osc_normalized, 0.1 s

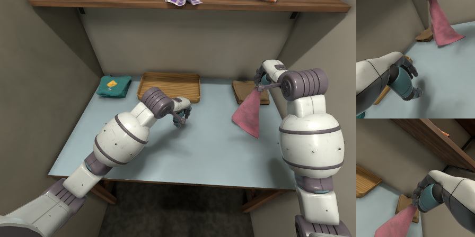R 704 -300 1087, 43 -2 -90, 90 -3 43, 0, tips 22 54 150, 30 67 152, 6 69 153. L 601 25 932, 6 -3 -100, -89 46 -7, 42, tips 21 -27 153, 30 -88 155, 6 -89 154. Base. Camera 124 6 1528, 63 5 -78, 8 -100 0

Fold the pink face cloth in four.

[-0.004, 0.052, 0.056, 0.002, -0.024, 0.005, 1.00, 0.000, 0.000, 0.000, 0.000, 0.000, 0.000, 0.000, 0.000, 0.000, 0.000, 0.000, 0.000, 0.000, 0.000, 0.000, 0.30, 0.000, 0.000, 0.000, 0.000, 0.000, 0.000, 0.000, 0.000, 0.000, 0.000, 0.000, 0.000]
